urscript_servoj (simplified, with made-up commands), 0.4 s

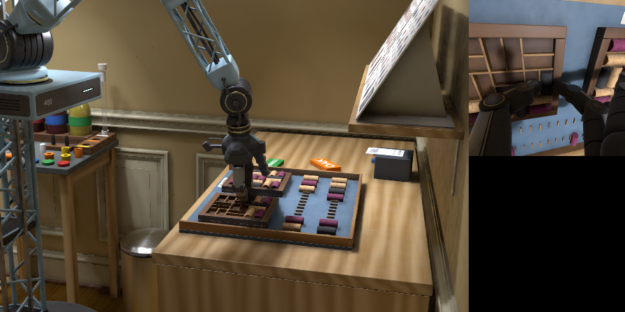R joints 21 52 27 108 -23 23 -76, 697 58 51, 4 21 -98, -6 98 21, 18, tips 0 -21 176, 30 116 165, 0 20 178, -30 110 168. Torso joints 603. Camera 1169 -1505 616, -30 91 -27, 95 31 1
servoj([0.3703, 0.9062, 0.4755, 1.8881, -0.4003, 0.4077, -1.3241])
rq_move(225)
set_thumb([0.000, -0.021, 0.176])
set_index([0.030, 0.116, 0.165])
set_middle([0.000, 0.020, 0.178])
set_ring([-0.030, 0.110, 0.168])
set_torso([0.603])

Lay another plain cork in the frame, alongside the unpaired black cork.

servoj([0.3719, 0.8909, 0.4856, 1.8872, -0.3936, 0.4238, -1.3223])
rq_move(212)
set_thumb([0.000, -0.026, 0.176])
set_index([0.030, 0.120, 0.161])
set_middle([0.000, 0.025, 0.178])
set_ring([-0.030, 0.121, 0.160])
